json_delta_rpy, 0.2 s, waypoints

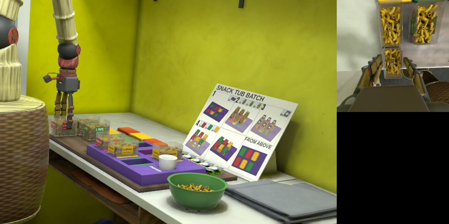R 420 342 850, 0 0 -100, 1 -100 0, 69. Base. Camera -464 -1613 1314, 56 81 -18, 83 -56 9

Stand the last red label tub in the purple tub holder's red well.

{"arm": {"position": {"x": 0.3, "y": 0.1, "z": -1.7}, "rotation": {"roll": 0.1, "pitch": -0.1, "yaw": 0.0}, "grip": 0.31}}
